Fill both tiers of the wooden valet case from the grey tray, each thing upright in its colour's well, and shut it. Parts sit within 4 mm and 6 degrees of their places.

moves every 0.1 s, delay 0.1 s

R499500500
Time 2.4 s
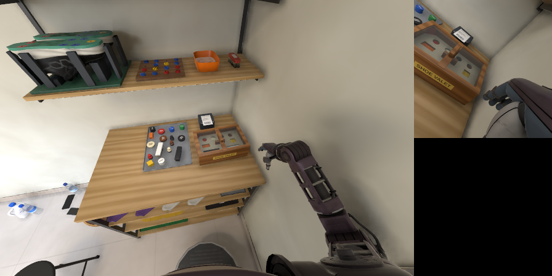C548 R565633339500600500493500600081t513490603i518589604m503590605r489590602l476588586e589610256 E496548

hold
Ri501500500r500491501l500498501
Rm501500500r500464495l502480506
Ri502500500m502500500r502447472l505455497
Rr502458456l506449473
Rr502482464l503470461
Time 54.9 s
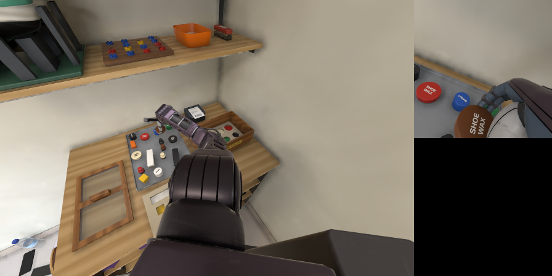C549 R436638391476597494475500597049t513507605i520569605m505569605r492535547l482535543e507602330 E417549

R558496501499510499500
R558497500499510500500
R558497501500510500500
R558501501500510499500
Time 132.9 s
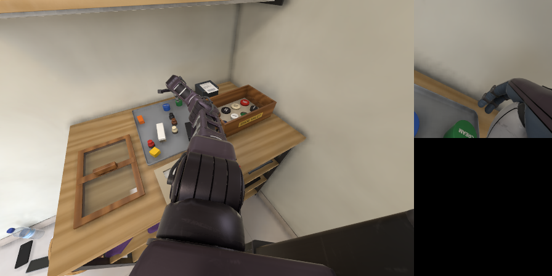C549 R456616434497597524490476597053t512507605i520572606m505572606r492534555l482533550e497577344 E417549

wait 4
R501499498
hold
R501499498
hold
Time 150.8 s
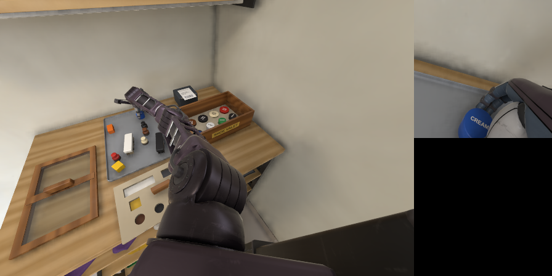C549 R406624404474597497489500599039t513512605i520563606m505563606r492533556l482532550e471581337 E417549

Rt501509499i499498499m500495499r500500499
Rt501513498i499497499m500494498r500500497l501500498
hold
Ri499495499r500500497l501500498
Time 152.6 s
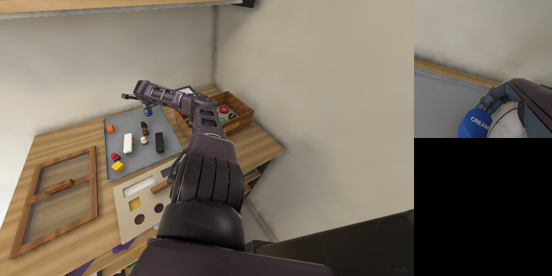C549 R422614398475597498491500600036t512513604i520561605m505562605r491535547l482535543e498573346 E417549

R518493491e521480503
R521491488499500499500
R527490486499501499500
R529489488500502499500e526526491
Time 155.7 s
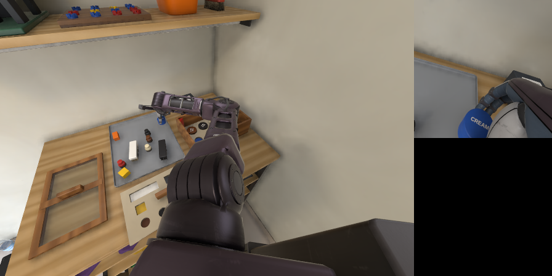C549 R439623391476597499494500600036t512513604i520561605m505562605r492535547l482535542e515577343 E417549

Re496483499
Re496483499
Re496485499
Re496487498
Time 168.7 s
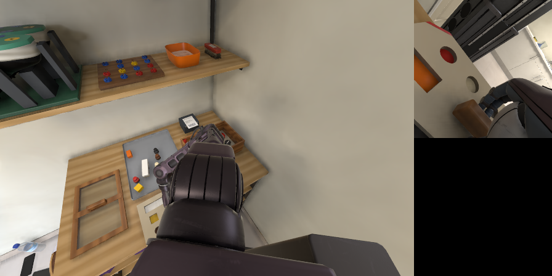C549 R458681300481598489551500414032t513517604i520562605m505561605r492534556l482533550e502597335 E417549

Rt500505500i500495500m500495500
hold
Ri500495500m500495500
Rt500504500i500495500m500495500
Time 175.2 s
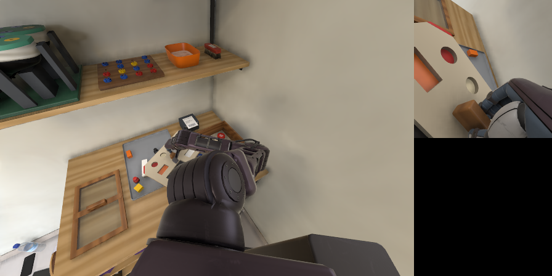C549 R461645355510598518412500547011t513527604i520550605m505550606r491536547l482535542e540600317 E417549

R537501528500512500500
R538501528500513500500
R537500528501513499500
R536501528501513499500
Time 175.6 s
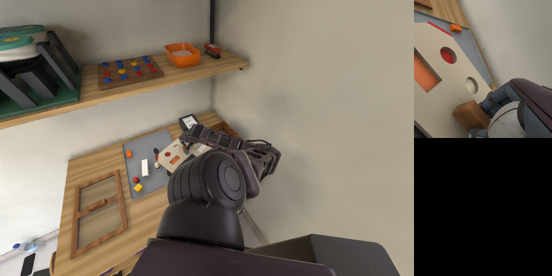C549 R476646366513598515421501562011t513527604i520550605m505550606r491536547l482535542e547598313 E417549

R537501528501512500500
R537500528500512500500
R537500528500513500500
R537500528500513499500
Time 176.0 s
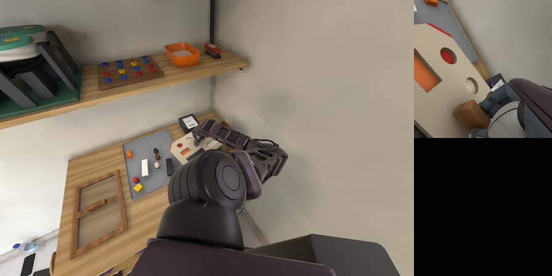C549 R491647378515598513433501574011t513527604i520550605m505550605r491536547l482535542e550596311 E417549

R536501528501513499500e498503500
R532503525501511499500e494509499
R524508518501509500500
R514509510500505500500
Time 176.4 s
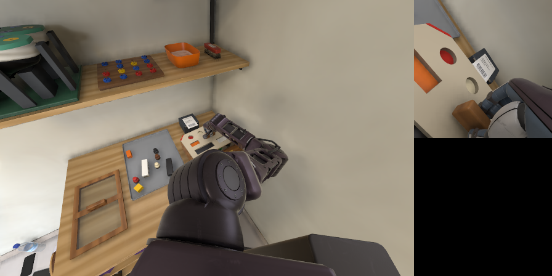C549 R505648388517598510446501584011t513527604i520550605m505550605r491536547l482535542e550596311 E417549

R506505504
hold
R499498499501500499500
hold
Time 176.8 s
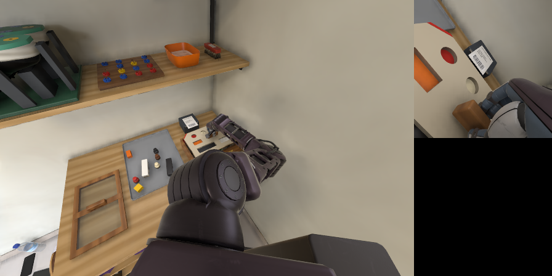C549 R508651390518598510448501586011t513527604i520550605m505550605r491536547l482535542e549597311 E417549

hold
hold
hold
R498499499
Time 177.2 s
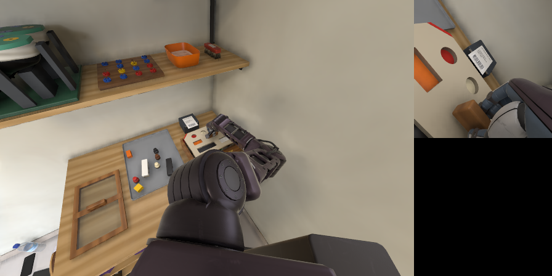C549 R508651390518598510448501586011t513527604i520550605m505550605r491536547l482535542e549597311 E417549

R497498499
R497498499
hold
hold
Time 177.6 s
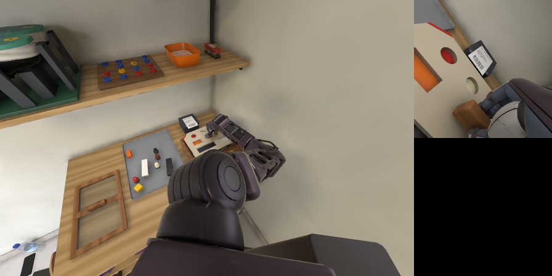C549 R507651391518598510448501586011t513527604i520550605m505550605r491536547l482535542e549598311 E417549

R499505498501500500500
R500510497503499501500
R500512497
R499510497
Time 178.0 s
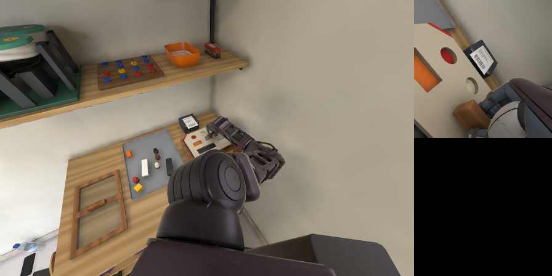C549 R508653390517598512448498585011t513527604i520550605m505550605r491536547l482535542e548599310 E417549

R499510498
R498508499
R498504499
hold
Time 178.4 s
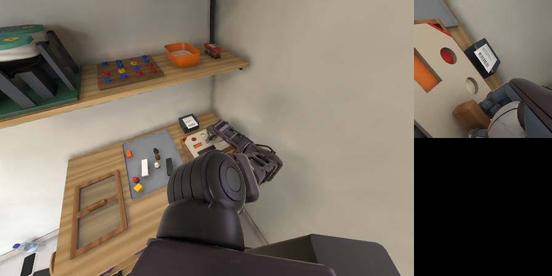C549 R507657390517598513448498585011t513527604i520550605m505550605r491536547l482535542e547601309 E417549

R499499498
hold
hold
R499507499501500499500
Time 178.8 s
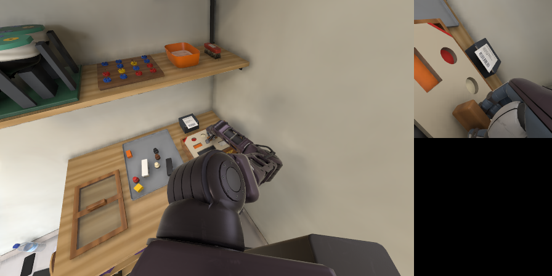C549 R507658390517598513447498585011t513527604i520550605m505550605r491536547l482535542e547601309 E417549

R499515499
R500521499
R499521500
R500519499
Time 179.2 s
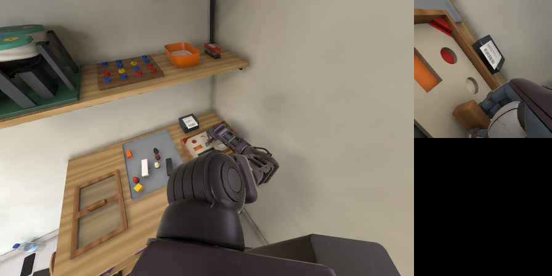C549 R508664390518597513448498585011t513527604i520550605m505550605r491536547l482535542e545603308 E417549

R499515499t500514496i499494498m499493497
R499509498t500505499i500498499m500498499
Rt500499500i500501500m500501500
Rt500497500i500503500m500503500
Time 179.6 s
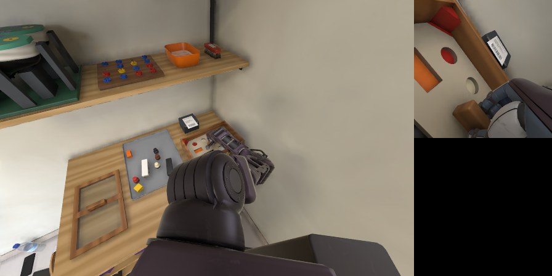C549 R508670390518597514447498585013t513526605i520551605m505551606r491536547l482535542e542606309 E417549

Rt500495500i500505500m500505500
Rt500490500i500511500m500511500r500499504l500499503
Rt500493500i500508500m500509500r500499503
Rt500497500m500505500r500498506l500498505
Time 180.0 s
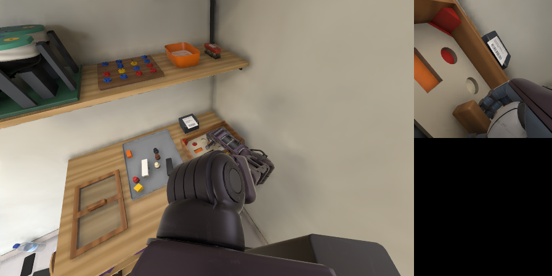C549 R508670390518597514447498585029t513518605i520559606m505559606r491535549l482534544e542606309 E417549

Rr500500503l500499502
Rr500500503l500500501
Rr500499502l501500501
Rr500499503
Rr500500502
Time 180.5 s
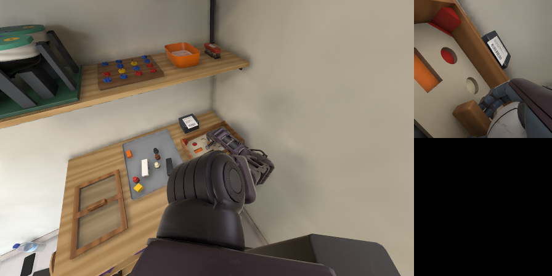C549 R508670390518597514447498585032t513517605i520561605m505562606r492534554l482533548e542606309 E417549

Rl500500501
Rl500500501
Rl500500501
R499493499l500500501
R498480499
R495466498
R489456495
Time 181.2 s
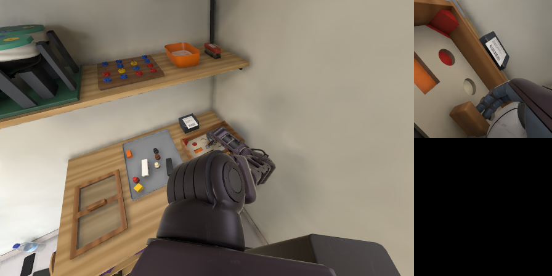C549 R508667390518597514448498585032t513517605i520561605m505562606r492534556l482533549e544605309 E417549

R478456490500501500500
R465463486499503502500
R455477482498505503500
R449491480498506504500
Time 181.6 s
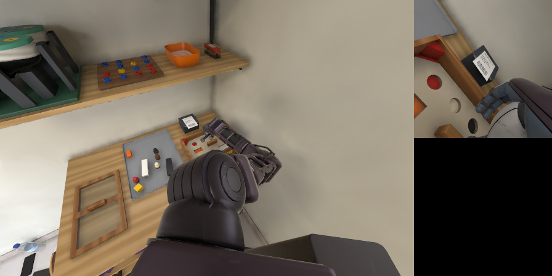C549 R500651387517598513449498586032t513517605i520562605m505562606r492534556l482533550e546602309 E417549

R447502479498507504500
R448508479498506504500
R448511478498506504500
R448513478498505503500
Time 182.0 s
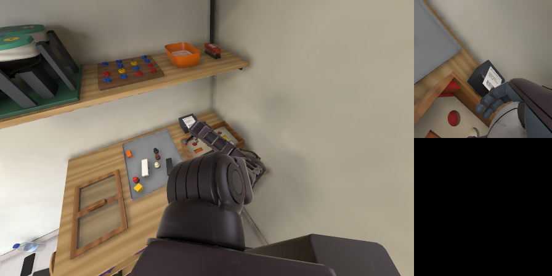C549 R481650379513599509457497590032t513517605i520562605m505562606r492534556l482533550e535610309 E417549

R448513479498505503500
R448513479498505504500
R448512479498505504500
R448513478498505504500
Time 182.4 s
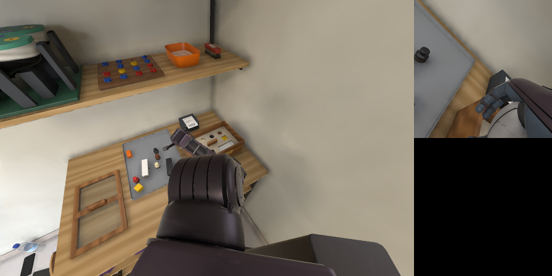C549 R460655371509599506464498593032t513517605i520562605m505562606r492534556l482533550e520618308 E417549

R448513478498506504500e457510493
R450515479498506504500
R453516480498506504500
R456519481498505503500
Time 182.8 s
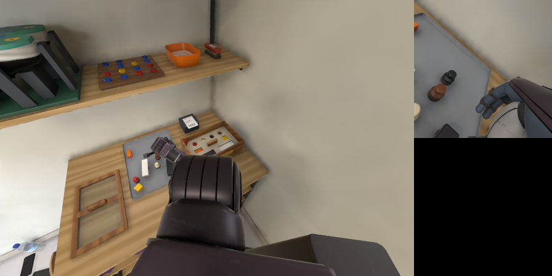C549 R440661363504600502471499596032t513517605i520562605m505562606r492534556l482533550e504623304 E417549

R465520485499503502500
R477520490
R489515494500500501500
R497507497
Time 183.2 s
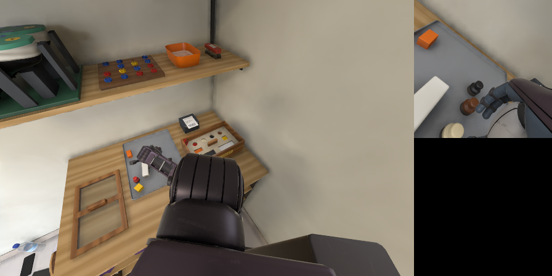C549 R426669357501600500476500597032t513517605i520562605m505562606r492534556l482533550e491624300 E417549

R500502499
hold
hold
hold
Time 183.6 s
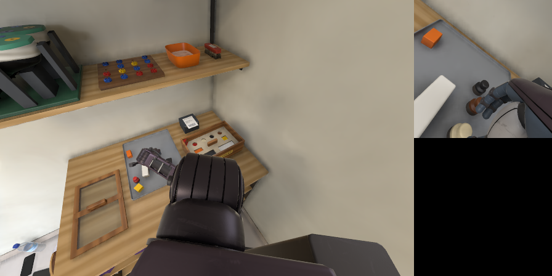C549 R425671357501600500476500597032t513517605i520562605m505562606r492534556l482533550e490624300 E417549

hold
R501499499
R502499499
hold
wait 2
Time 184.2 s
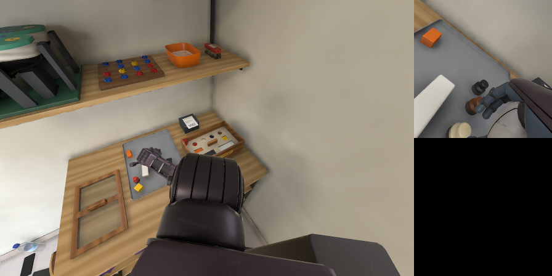C549 R426671357501600500476500597032t513517605i520562605m505562606r492534556l482533550e490624300 E417549

R500508499500494500500
R499516498500488501500
R500520498500489501500
R500518499500494501500
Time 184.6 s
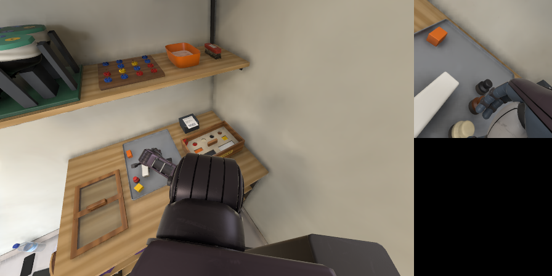C549 R425674357500600500469500595032t513517605i520562605m505562606r492534556l482533550e492624300 E417549

R500512499
hold
hold
Rt500506500i500494500m500494500
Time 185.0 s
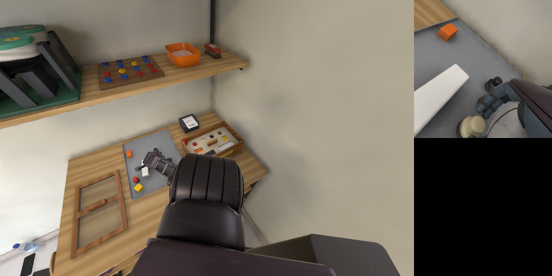C549 R425679357500600500464500593032t513517605i520562605m505562606r492534556l482533550e492624300 E417549

hold
Rt500505500i500494500m500494500
Rt500505500i500494500m500494500
Rt500504500i500494500m500494500
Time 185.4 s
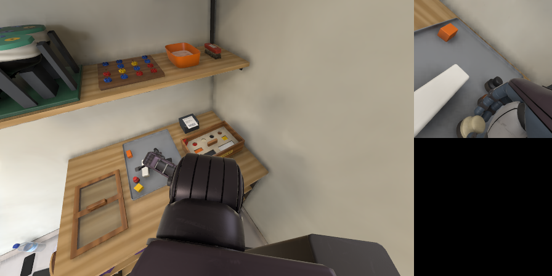C549 R425679357499600500464500593021t513522605i520556606m505556606r492534556l482533550e492624300 E417549

Rt500500499i500499500m500494500
Rt500504499i500497499m500498499
Rt501510497i499495498m500497497r500500499
Rt501513497m500497498r500500497l501500498
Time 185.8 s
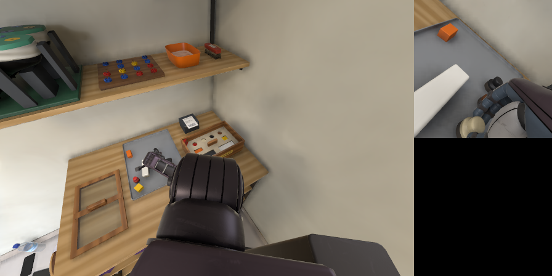C549 R425679357499600500464500593017t513522605i520553606m505551606r492534556l482533550e492624301 E417549

Rm500496498
Ri499495498
Rt501510497i499494498r500500498l501500498
Rr500500498
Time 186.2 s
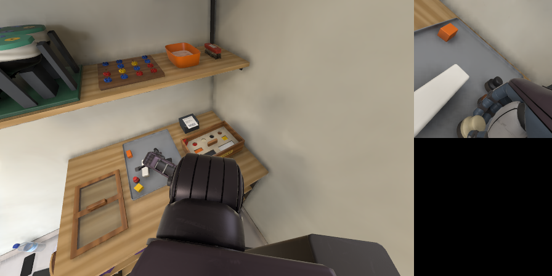C549 R425679357500600500464500593015t513525604i520553605m505552605r492534553l482533548e492624300 E417549

hold
Rr500500498l500500498
hold
R500493499
R500481499r500501498l500501499
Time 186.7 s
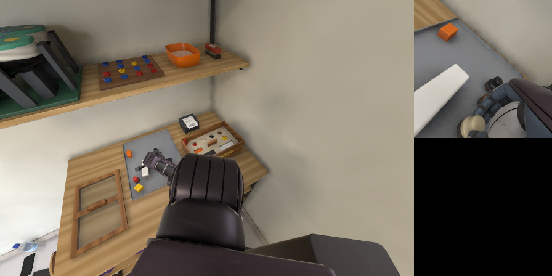C549 R425679357500600500464500593015t513525604i520553605m505552605r492534550l482533545e492624300 E417549

R503467501
R508456504
R516453509
R525455514500502500500t501512497i499493498m499494498r500501499l500501499
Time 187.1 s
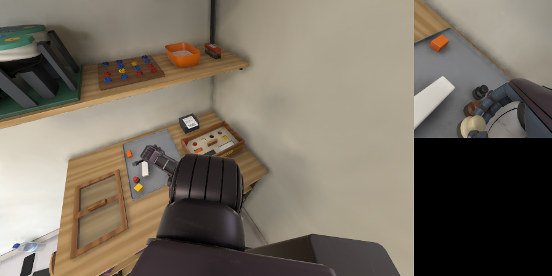C549 R427665358499600500464499593015t513525604i520553605m505552605r492535548l482534544e495624302 E417549

R533463519500504500500t501514496
R540473523500505500500i499492498e527492515
R544482526500505500500r499501499e530491513
R547489527500506500500t501509497i499494498m501496498e531491510
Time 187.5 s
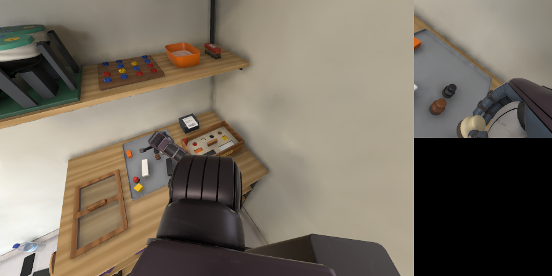C549 R441652366499600500468500595015t513525604i520553606m505551605r492536548l482535543e504621307 E417549

R548494528500506500500
R548496528501505500500t501511497i498493498
R548496528501505500500t501513497m500495498
R548496528501505500500t501514496i498492498
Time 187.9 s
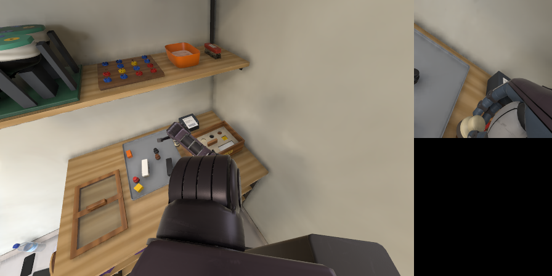C549 R459650377498600501475499597015t513525604i520553605m506551605r491536547l482535543e515618310 E417549

R547497527500506500500
R547498527500506500500
R547503527501506500500
R546510527501506500500
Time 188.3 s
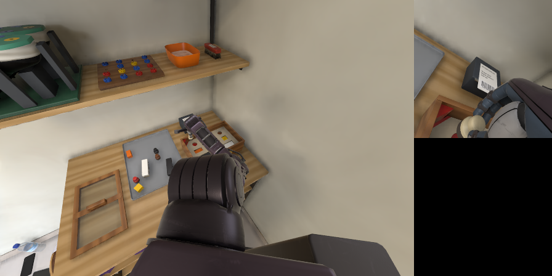C549 R478649389498600501483499598015t513525604i520553606m506551605r491536547l482535543e524614312 E417549

R539519523501505500500
R530527517
R518530510
R508527504
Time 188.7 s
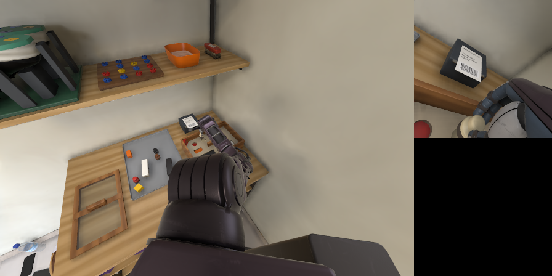C549 R493657397498600501488499599015t513525604i520553606m506551605r491536547l482535543e528612313 E417549

R502519501
Rt501510498i499494498m500496499
hold
hold
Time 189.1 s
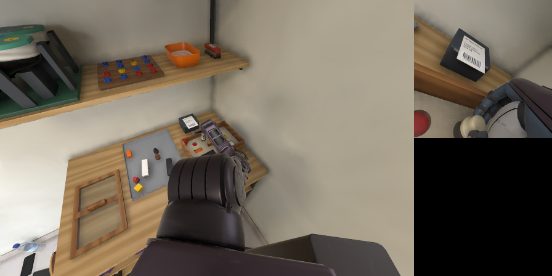C549 R494664398498600502488498599015t513525605i520553606m506552605r491536547l482535543e526612313 E417549

Rt501510497
hold
hold
R498499498
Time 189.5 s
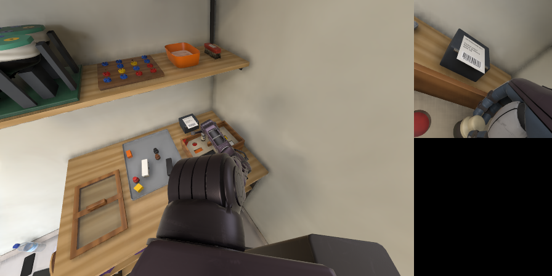C549 R494664398498600502488498599015t513525605i520553606m506552606r491536547l482535543e526612313 E417549

hold
R498500499
hold
hold
